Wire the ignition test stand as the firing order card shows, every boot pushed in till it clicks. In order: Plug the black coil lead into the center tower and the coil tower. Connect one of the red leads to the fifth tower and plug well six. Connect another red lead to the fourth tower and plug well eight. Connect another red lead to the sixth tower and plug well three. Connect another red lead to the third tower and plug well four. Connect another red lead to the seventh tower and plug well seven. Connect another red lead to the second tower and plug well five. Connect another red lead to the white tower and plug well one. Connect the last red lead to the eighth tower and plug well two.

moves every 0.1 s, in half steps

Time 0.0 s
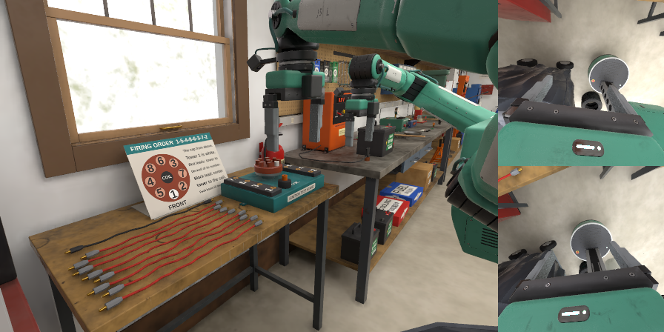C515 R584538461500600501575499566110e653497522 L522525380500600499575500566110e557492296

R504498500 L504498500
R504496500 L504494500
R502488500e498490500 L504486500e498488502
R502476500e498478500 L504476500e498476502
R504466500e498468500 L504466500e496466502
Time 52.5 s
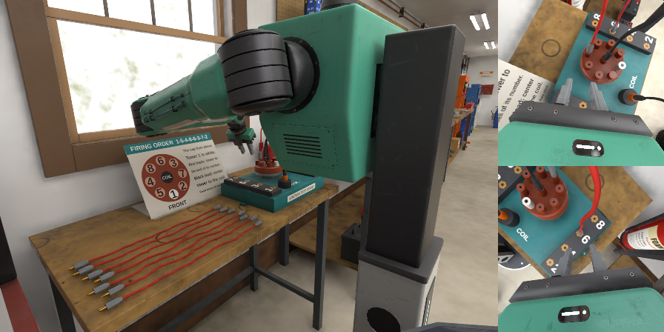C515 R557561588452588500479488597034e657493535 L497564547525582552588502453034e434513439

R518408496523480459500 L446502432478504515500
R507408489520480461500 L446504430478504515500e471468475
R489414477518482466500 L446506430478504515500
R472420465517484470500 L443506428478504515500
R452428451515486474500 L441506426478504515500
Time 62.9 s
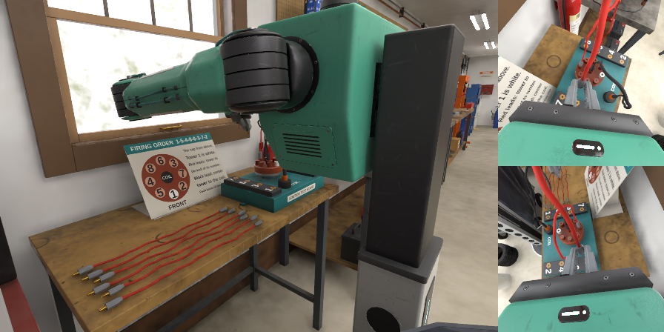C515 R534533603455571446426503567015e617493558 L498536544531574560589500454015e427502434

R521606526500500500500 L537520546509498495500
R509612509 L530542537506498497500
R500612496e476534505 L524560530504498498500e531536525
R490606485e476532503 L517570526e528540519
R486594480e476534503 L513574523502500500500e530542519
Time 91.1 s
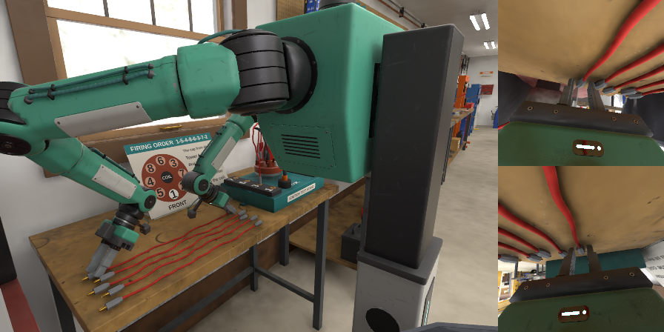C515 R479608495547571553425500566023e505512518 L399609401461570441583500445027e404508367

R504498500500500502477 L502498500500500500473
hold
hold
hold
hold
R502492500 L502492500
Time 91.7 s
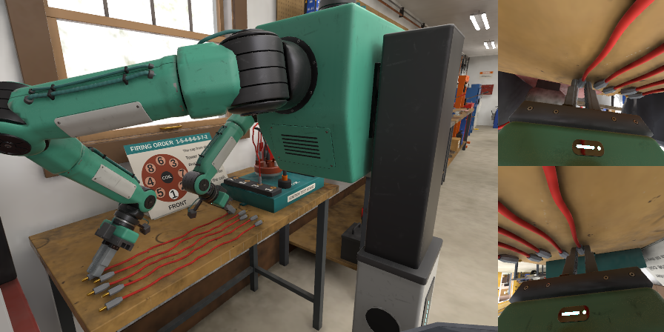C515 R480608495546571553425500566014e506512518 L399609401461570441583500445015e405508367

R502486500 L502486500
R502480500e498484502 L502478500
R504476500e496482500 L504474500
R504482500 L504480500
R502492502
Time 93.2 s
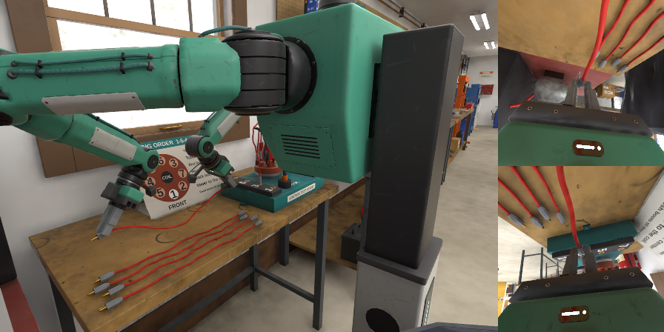C515 R482580496539579547428495570014e512492529 L406583411465578448582498443015e404495362

R537412528484516532500e588426581 L562434581524506477500
R542416533482516536500 L569440589525508473500
R544416535480518537500 L571442593527508471500
R544414535480518537500 L571442594529506471500
R542414533480518539500 L571442593529506471500e499484528
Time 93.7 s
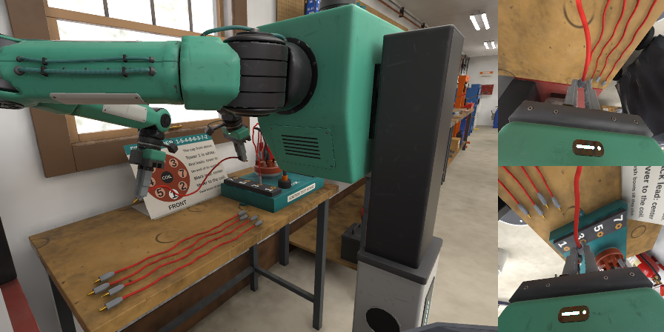C515 R492559504518594529442486580014e542474551 L422568433482593468577493437015e403489366

R542414535480518539500 L571440593527508471500e500484536
R545416537482516538500 L571440594527508473500e500490538
R547418539482516536500 L571442596527506473500e500496538
R545414541482516536500 L571438594527506473500e503494544
R549420543482516536500 L571442593527506473500e503500546
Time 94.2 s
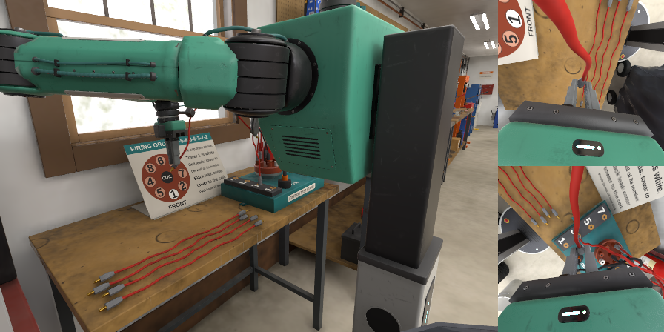C515 R504534516482598510463484591014e587470560 L443551461509599495570490429015e404485377

R553426544484516534500 L571446593525506473500e504510552
R558436550485514530500 L569448589523506475500e504508550
R563450557485512526500 L564452583524506477500e508508553
R570464562487510524500 L559454580522506479500e507508547
R574476568490510521500 L557454574520506480500
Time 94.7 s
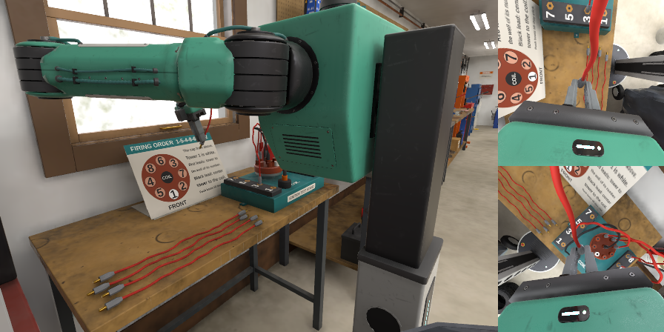C515 R520520530459591501476488596014e632481552 L459539482528595512564491424015e406487391

R574484568492510519500 L557452574520504480500
R572488568490510519500 L559452576522504479500
R566488567490510519500 L562448581522504477500e517512556
R562490563490510521500 L564446585522506477500e521514564
R557498560490508521500e557542439 L566452587522506479500e526518567
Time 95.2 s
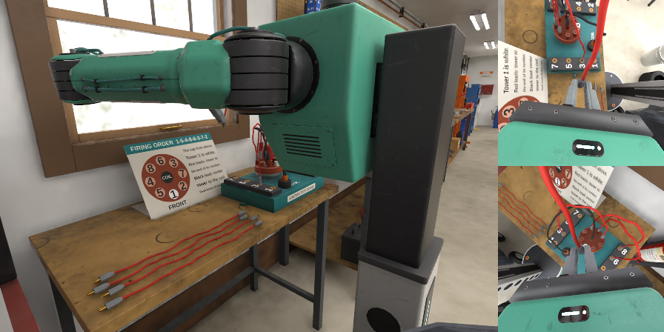C515 R540517550440580497488494599014e659496533 L477524507549582528558493419015e410490406

R555506558490508519500e546540446 L566462585522504479500e530524567
R551522555492508517500 L561482578518504484500
R548540551493506513500 L554504570515502486500
R543564545495504509500 L547530563509500491500
R539584540e515514474 L545552555506500495500e534534554
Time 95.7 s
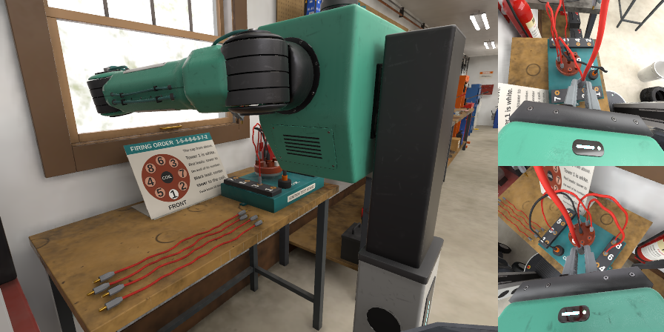C515 R552526564431572495493500600014e669504519 L491523526559572536555496417015e419498423

R534600534500502502500e512512481 L542570552e538536550
R530606531e507504489 L540580552502500500500e542542552
R525610527e500498500 L540584550e544546547
R519608524e493496511 L540584548e548544547
R510602517500500500500e486494522 L537580544e549544543
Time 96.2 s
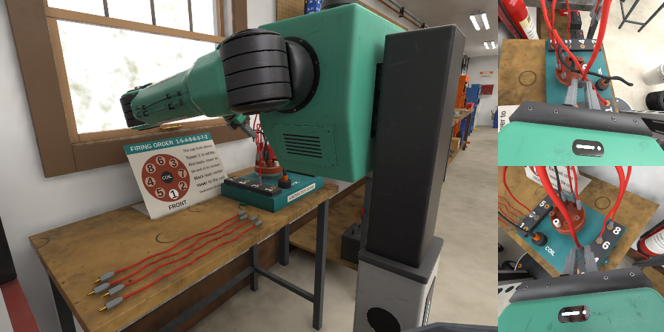C515 R560558574430571496494500600014e670506517 L504546542561570537555496416015e430508436

R501592512e481486530 L535578538e549542539
R495576507e476472539 L531568529e544538531
R490560501e473466541 L527554521e537532524
R488542497e474472537 L517540512e528524517
R487526495e477482529 L513528505e519516512
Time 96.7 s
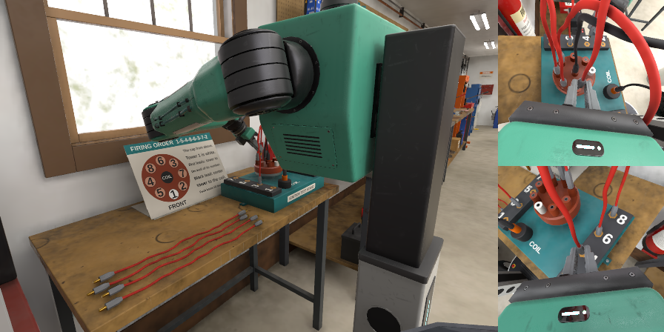C515 R558576576430571496494500600014e665500526 L511561549560571537555497417015e440518443

R491514495e484488520 L508514499
R496506496e489492513 L504506498
R498500496e491494511 L502502498
Re493494509
R500498496
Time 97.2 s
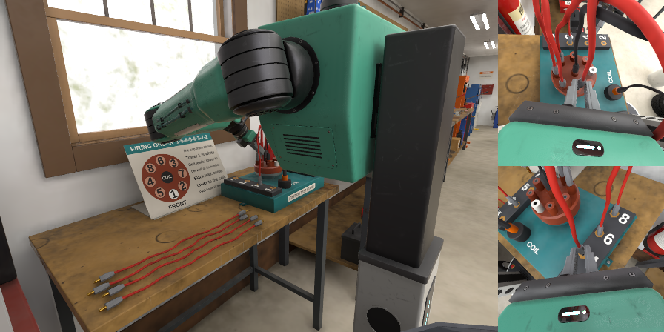C515 R556578576430571496494500600014e663497529 L512564550560571537555497417015e441519444

hold
hold
hold
hold
R500496496 L500498496
R497496494 L497498494
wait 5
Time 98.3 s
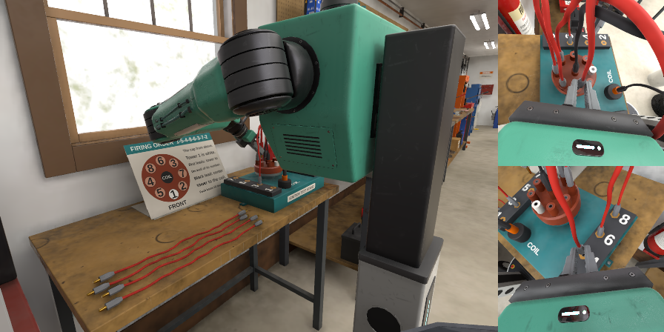C515 R556578576430571496494500600014e662497529 L511564550560571537555497417015e441519444

R502502498 L500504496
R502508498 L498508498
R500508498 L498510498
R500504498 L500506498
R502502496 L502502496
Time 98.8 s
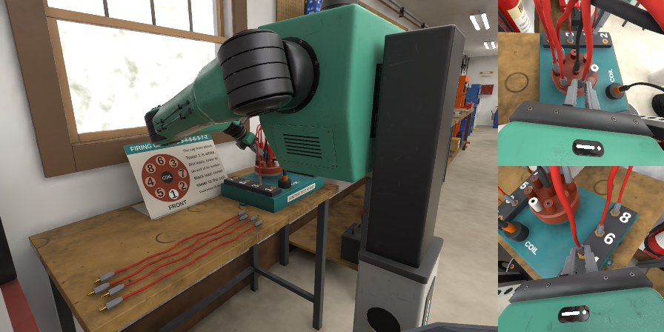C515 R556580576430571496494500600014e662497530 L511566550560571537555497417015e442520444

R502500496 L502500496
hold
hold
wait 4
R500504496 L502504498
R500510496 L502510500
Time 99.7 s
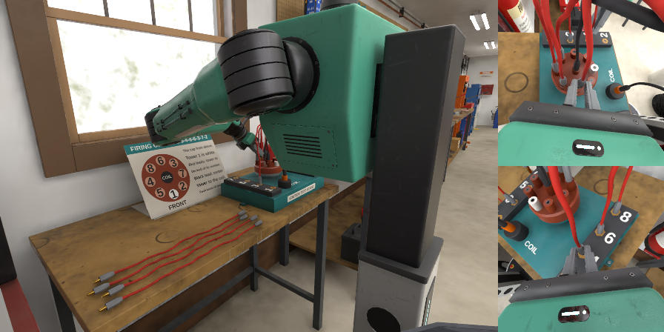C515 R556581576430571496494500600014e661497530 L511567550560571537555497417015e442521444

R500512498 L500512500
R500512498 L500510498
R500514496 L502514496
R500518496 L502520496
R500526496e480492522 L500528498
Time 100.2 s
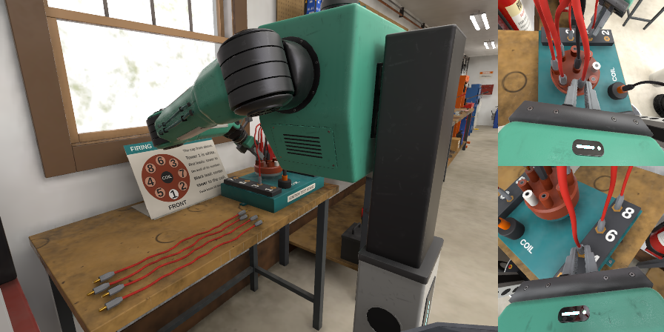C515 R556585576430571496494500600014e659497532 L511570550560571537555497417015e443523444

R500528496e478492523 L500532498
R500526496e484498518 L502528498
R500516496e489500511 L502520498
R500504496 L502506498
R500496496 L502496498
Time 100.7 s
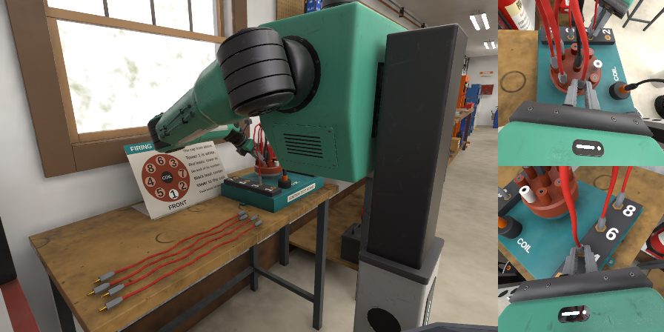C515 R556587576429570497494499600014e658496534 L511573550561569538555498417015e444525443

hold
R500498496 L500500498
hold
hold
R500500496500500500510 L500500498500500500510
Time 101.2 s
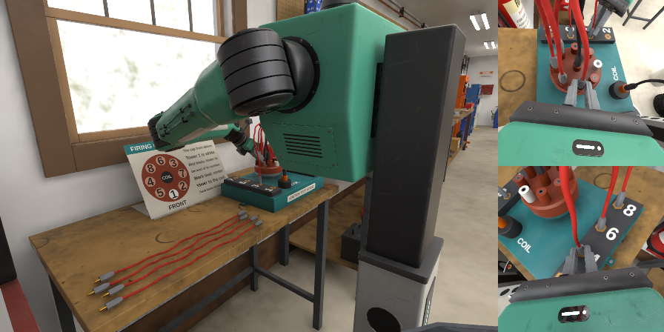C515 R556587576430571496494500600014e658496533 L511573550560571537555497417015e444525444

R500500496500500500509 L500500498500500500508
R500498498
L502498496
R506490497 L497492492
R512482497 L491484489
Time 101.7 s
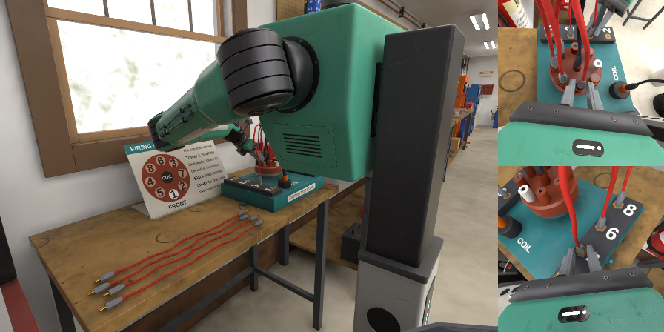C515 R556587576430571496494500600023e659495533 L511573550560571537555497417023e443525443

R520472498502498498500 L482474484500500502500e481480492
R528460497503498494500 L473470475e473474489
R532446498505496489500 L466470464497498506500e465472480
R534436500508492481500 L462472452493498509500e463468476
R532428498513488472500 L457478443489498513500e461460474
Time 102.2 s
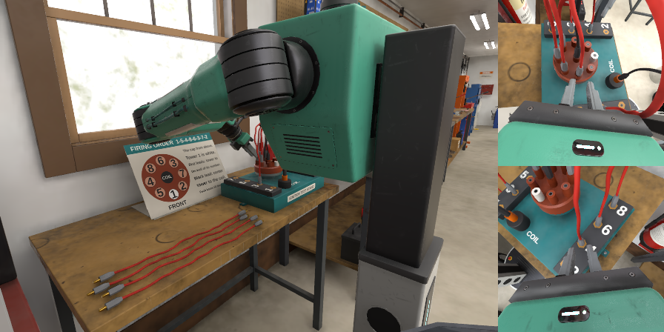C515 R564575576436577497490496599023e666495525 L503566543557574536556497417023e434517438

R528420495516484466500 L452488433484498518500e460456470
R517412488520482461511 L451498423482498520511e462454470
R506408479519482458500 L450502417480498522500e464448470
R494406468519482458500 L447506409479496525500
R483406460521482457500 L443506404477496527500
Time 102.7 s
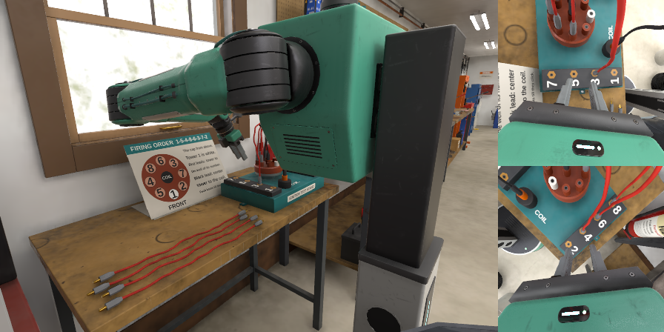C515 R568552572467594504472486595034e667493524 L490565522540588524559495420034e423504428

R474410451521482457500 L440506402477496527500
R463418442520484460500 L440506400477498527500e474448465
R454428435518484464500 L440506400477498527500
R448436430514484466500 L443504404477496525500
R439446422513486470500 L445504408478496523500
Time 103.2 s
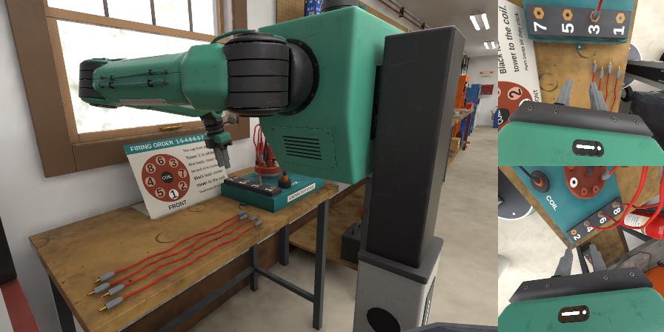C515 R558532557500598519454483587034e650493541 L474567497517598506563494423034e415492417

R430456413511488473500e365480586 L445506410480498522500e484470468
R423464408509490477500e346472580 L447508409482498520500e484470462
R419472407510490479500e333456568 L447508409482498520500e486474461
R419482405510490479500e324432548 L449510407482498520500e485480459
R419490405509490477500e320402525 L449508409484498520500e488480463
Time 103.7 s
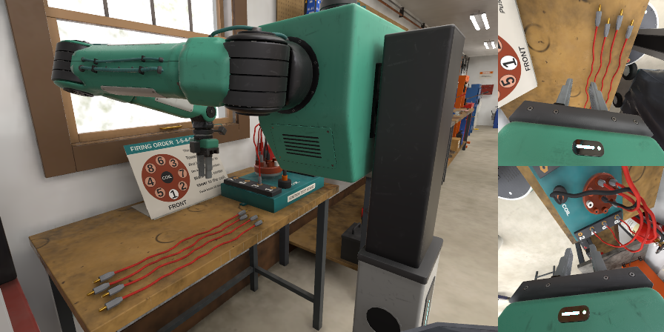C515 R538524534519594530442486581034e609482560 L459569473498599490566494425034e410484406

R421498404509490477500e316384497 L447510407484498520500e486484461
R423504406510490479500e319378468 L447512405484496518500e487488457
R427518412508492481500e329386447 L447514403484496518500
R432536419508492483500e335412432 L444514402484498520500
R439554428506492485500e346466437 L444516400484498520500
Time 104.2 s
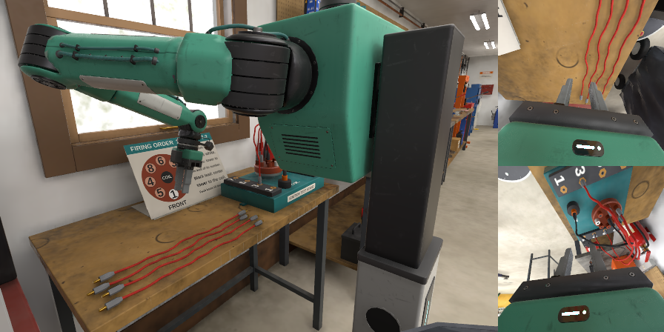C515 R517528511535585540434491575034e561452551 L444573448481595476569496428034e407480393

R446574436507494487500e360520452 L442520398484498518500
R453592443505494489500e370554457 L442522398484496518500
R458602448503494490500e382568455 L442524398484496518500e490530427
R460604450505494489500 L444524398484498518500e491538424
R460606450505496491500 L444526398486498518500e495538418
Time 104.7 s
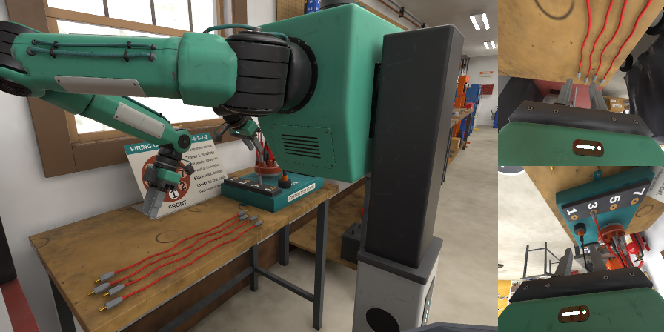C515 R505549497542578546430495571034e525464537 L430579423468588464572497430034e404485374

R462608452503496492500 L444526400486498518500e498538416
R467608456503494492500 L446530401486498516500e503534421
R469606459503494492500 L452532411488498516500
R472602465503496494500 L459536422489498513500
R479594474504496496500 L467540439491498511500
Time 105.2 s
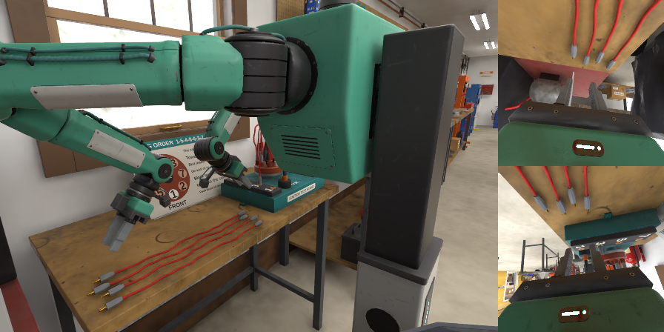C515 R493581484548571552427500568034e506489521 L414589395456576452573499432034e405492354

R486580481502496498500e480578468 L477540454493500509500e511558452
R492562487500498498500 L487534471
R499542494 L496530482498500502500
R502524498 L500520498
R502514502 L502510502e502516500
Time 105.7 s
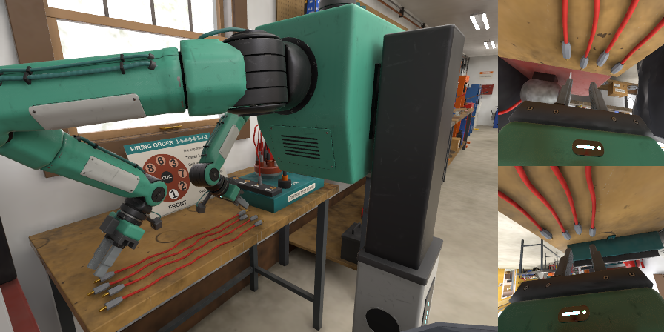C515 R491597481548569553426501567034e502503515 L410598388453573450573500432034e406501348

L502504500e503514494
R502500500 Le505514489
hold
hold
hold
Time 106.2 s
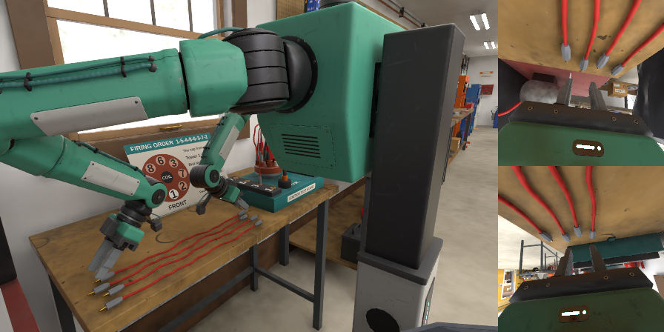C515 R491598481548570553426500567034e502503515 L409599388453573450573500432034e407504346

hold
hold
L504498502
R504500502 L506498503
hold
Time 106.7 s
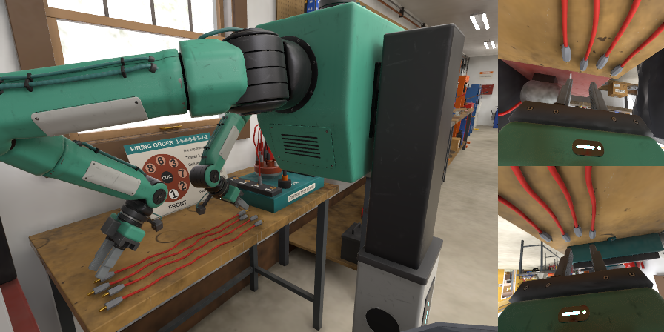C515 R491598481548570553426500567034e502503515 L410599388453573450573500432034e407504347

R504500502
hold
hold
R504508500500500502489 L502506500498498502489
R506520499 L502518500
R504528502498500502500 L502526500496498502500
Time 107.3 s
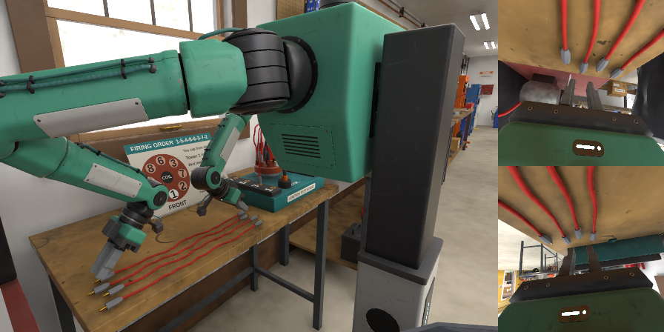C515 R491600481548570553426500567023e502505515 L410601388453572449574500433023e407506348

R504530502 L504528500496498502500
R504528502498502502500 L504526502
R504524500 L504522500500500502500
R504518500 L504518500
R502512500 L502512500
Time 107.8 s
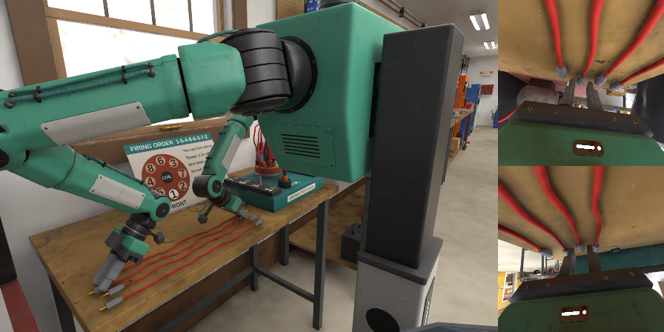C515 R491607482547571552426500568023e503510514 L410608388453570447574500433023e407510352

R502506500
L502500500
hold
R504498500500500500477 L504498500500500500477
hold
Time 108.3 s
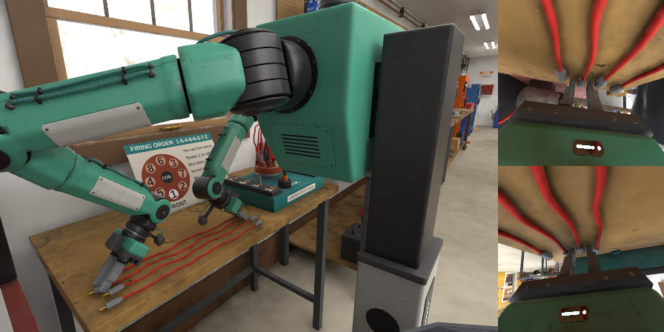C515 R491608481547571552426500567021e503511514 L410609388453571447574500433022e407511352

L502498500
hold
R502496500 L502494502
R502488500 L502486502
R502480500 L502480500
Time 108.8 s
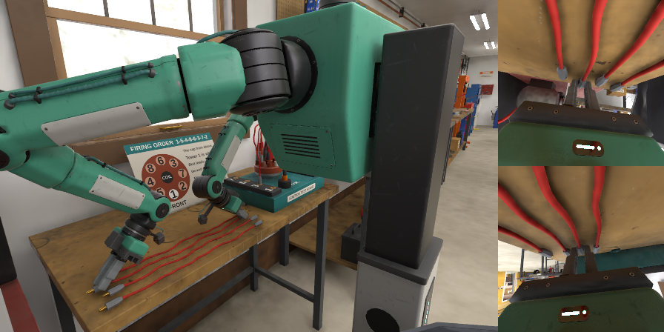C515 R491607481547571552426500567014e503510514 L410608388453571447574500433014e407510352

R502476500 L504476500
R502480502 L504478500
hold
hold
hold
hold
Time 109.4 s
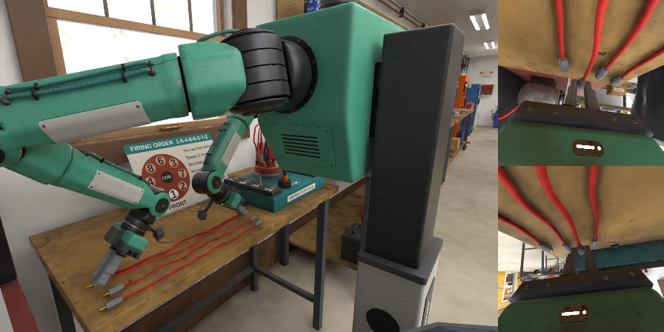C515 R491604482547571552426500568014e503508515 L410605388453571447574500433014e407508350

R502476498 L504476502
R499454494e496468502 L507454505
R497436492500502504500e496454504 L511436507502498500500
R495426491501504506500e501448510 L511424509504498498500
R491414489499508512500e508440519 L514412513509498493500
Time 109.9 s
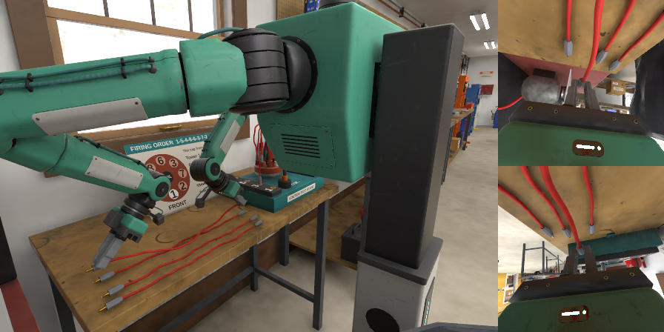C515 R490591480546572551427498568014e503499517 L411592390454572448575501434014e407502346

R488404487498514518500 L516404516513498490500
R486400483499520526500 L520398518519498488500
R484400482499522530500e521426522 L523398522522496483500e521452441
R482400480498524534500e524424519 L523400524526494481500
R479400478498528538500 L523398526530494480500
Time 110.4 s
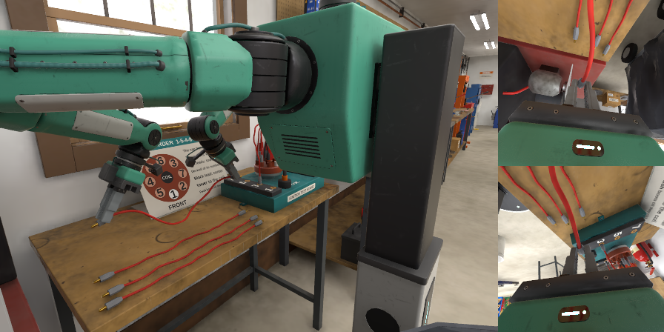C515 R485565475534583543443482580014e509479523 L416566395466586462577503436014e411491331

R479400478498528538500 L525398525530494480500
R480400480496528539500 L525398525530496478500
R480400480496528539500 L525398525530496478500
R480402482498528538500e531432505 L523400526530494480500
R482410484498524534500e528436499 L521408524526496481500
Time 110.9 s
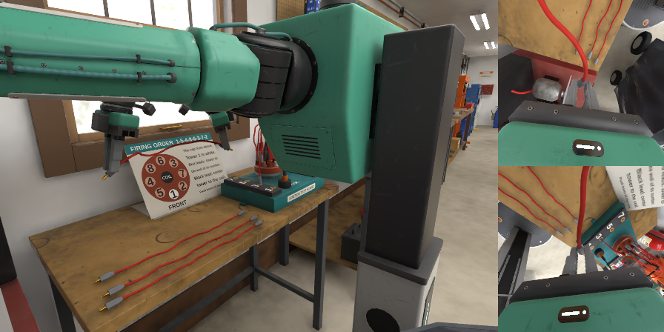C515 R480541470515592535472470591014e517460527 L421541401483597485580505440014e419486317

R484420484497520530500 L521420522522496483500
R488434487499518524500 L516434518519496486500
R491448493500514520500 L514448515515498490500
R496472496 L509470507509500495500
R500490498500502504500 L504488504
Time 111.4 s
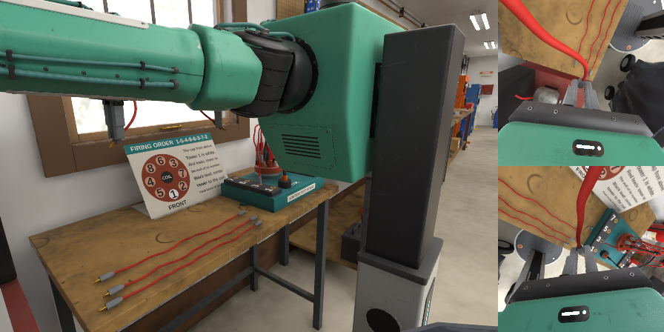C515 R476523466498594533495467594014e522450526 L425523406496600503582505444014e421484314

hold
hold
hold
hold
B497499500
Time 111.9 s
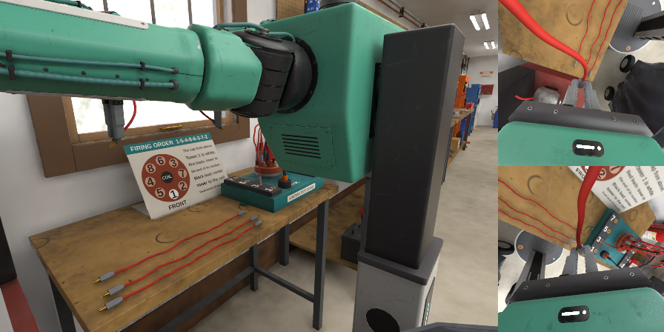C515 R476523466498594533495466594014e522450526 L425523406496600503583505444014e421484314

B487496500
B473491500
R514494496 B460487500
B451484500
B447483499
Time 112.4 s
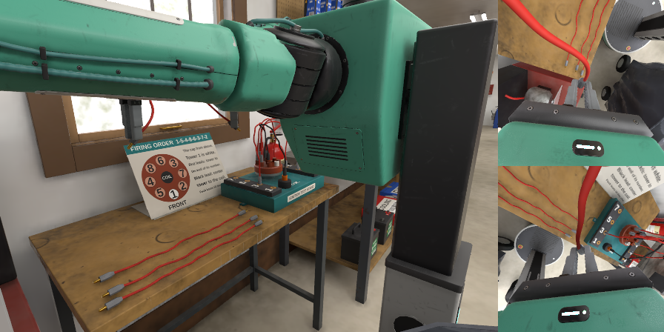C515 R491522459498594533495466594014e538450520 L441523399496600503583505444014e437484306

B448484499
B455486500
B466489500
B480493500
hold
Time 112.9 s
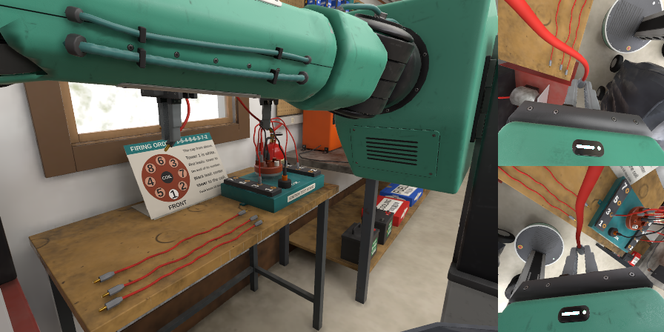C515 R511522450497594534495466594014e558450510 L461523390496600503582505444014e456484298

hold
hold
hold
hold
hold
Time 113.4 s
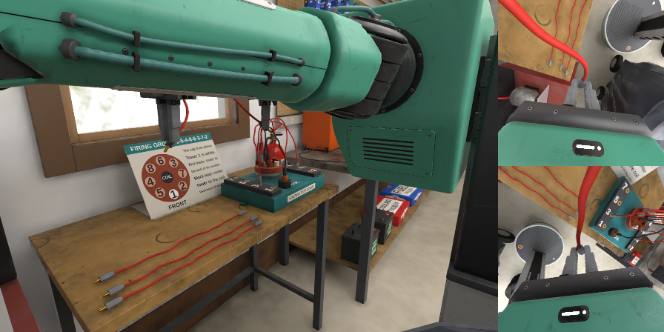C515 R511523450498594533495466594014e558450510 L460523390496600503582505444014e457484298

hold
hold
hold
hold
L506496499
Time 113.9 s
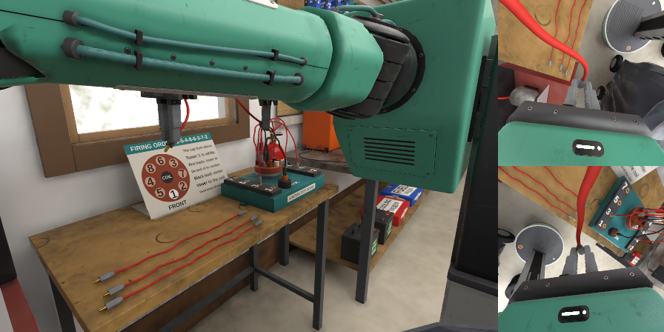C515 R511523451498594533495467594014e558450510 L460523390496600503582505444014e457484298

R509496511500502504500 L508496513502500500500
R514496533499504508500 L509498539506500497500
R517496556499508512500 L510500569509498493500
R519496576498512516500 L515500593513498490500
R522496590498514520500 L517502609515498490500
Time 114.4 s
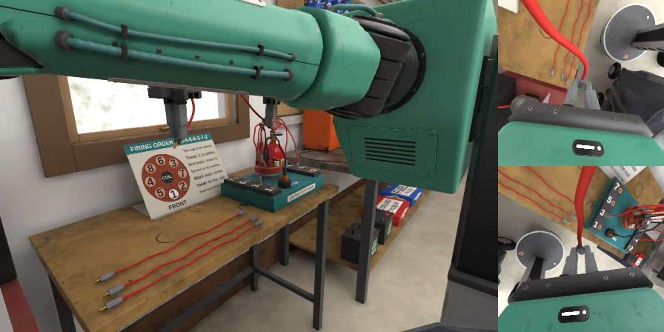C515 R514522461491594533504467594014e568450519 L462523403501600509583504445014e451481308

R528494600499516522500 L518502621519498490500e463482585
R530492603499518522500 L519502627521498488500e466486592
R530492605501518524500 L519500629521496488500e470490592
R528492605501516524500e617522551 L517500629521496488500
R528492607499516524500e618528543 L517500631521496488500
